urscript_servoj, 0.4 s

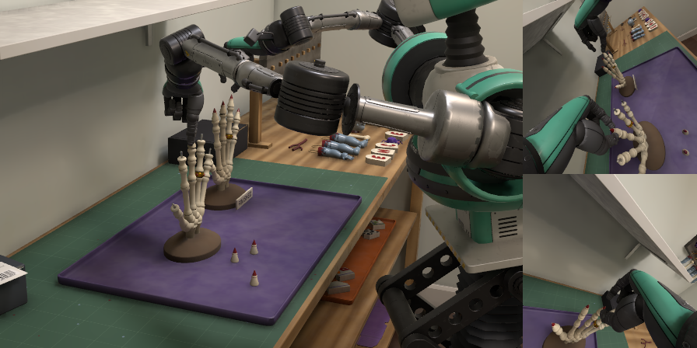R joints 20 104 7 136 51 -92 90, 458 -399 303, 27 -28 -92, 64 -66 39, 11, tips 15 29 124, 15 65 125, 6 44 74, -10 40 66, -21 39 60. L joints 111 2 -91 60 120 -62 -36, 535 -169 241, 2 -1 -100, 0 100 -1, 2, tips 15 -34 124, 16 -56 126, 6 -45 63, -10 -43 56, -22 -42 51. Torso joints 195. Base. Camera 489 1299 644, -6 -95 -31, -100 5 3
servoj([0.3424, 1.8104, 0.1239, 2.3798, 0.8908, -1.6106, 1.5728]) # right
rq_move(226) # right
set_thumb([0.015, 0.029, 0.124]) # right
set_index([0.015, 0.065, 0.125]) # right
set_middle([0.006, 0.044, 0.074]) # right
set_ring([-0.010, 0.040, 0.066]) # right
set_little([-0.021, 0.039, 0.060]) # right
servoj([1.9443, 0.0348, -1.5848, 1.0525, 2.0877, -1.0902, -0.6269]) # left
rq_move(250) # left
set_thumb([0.015, -0.034, 0.124]) # left
set_index([0.016, -0.056, 0.126]) # left
set_middle([0.006, -0.045, 0.063]) # left
set_ring([-0.010, -0.043, 0.056]) # left
set_little([-0.022, -0.042, 0.051]) # left
set_torso([0.195])
set_base([0.000, 0.000, 0.0000])

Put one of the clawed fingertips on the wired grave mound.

rq_move(227) # right
set_thumb([0.015, 0.028, 0.124]) # right
set_ring([-0.010, 0.040, 0.065]) # right
servoj([1.9434, 0.0342, -1.5848, 1.0518, 2.0875, -1.0899, -0.6276]) # left
rq_move(235) # left
set_thumb([0.015, -0.029, 0.124]) # left
set_index([0.016, -0.060, 0.126]) # left
set_ring([-0.011, -0.043, 0.056]) # left
set_little([-0.021, -0.041, 0.052]) # left
set_base([0.000, 0.000, 0.0005])
